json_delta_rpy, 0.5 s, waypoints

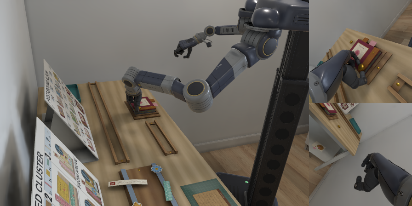R 437 -396 141, 33 -17 -93, 83 53 20, 20, tips 16 23 106, 17 72 107, 6 44 74, -10 40 66, -21 39 59. L 555 147 30, 1 0 -100, -20 98 0, 14, tips 20 -27 106, 19 -66 107, 7 -45 63, -10 -42 56, -22 -42 50. Base. Camera 235 1258 639, 19 -88 -44, -97 -23 4

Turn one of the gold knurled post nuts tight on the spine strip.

{"right": {"position": {"x": -1.2, "y": 0.3, "z": 0.8}, "rotation": {"roll": -0.1, "pitch": -0.1, "yaw": 0.0}, "grip": 0.20, "thumb": {"thumb_x": -0.1, "thumb_y": 0.0, "thumb_z": 0.0}, "index": {"index_x": -0.4, "index_y": 0.0, "index_z": -0.1}, "middle": {"middle_x": 0.0, "middle_y": 0.0, "middle_z": -0.4}, "ring": {"ring_x": 0.0, "ring_y": 0.0, "ring_z": -0.4}, "little": {"little_x": 0.1, "little_y": -0.6, "little_z": 0.4}}, "left": {"position": {"x": -2.0, "y": 0.4, "z": 2.0}, "rotation": {"roll": -0.7, "pitch": 0.2, "yaw": 29.7}, "grip": 0.07, "thumb": {"thumb_x": -2.2, "thumb_y": -3.4, "thumb_z": 0.1}, "index": {"index_x": -1.5, "index_y": 4.1, "index_z": 1.1}, "middle": {"middle_x": 0.0, "middle_y": 1.0, "middle_z": 12.0}, "ring": {"ring_x": 0.0, "ring_y": 2.0, "ring_z": 10.0}, "little": {"little_x": 1.0, "little_y": 3.0, "little_z": 9.0}}, "base": {"forward": -0.1, "left": 0.1, "turn_left": 0.0}}
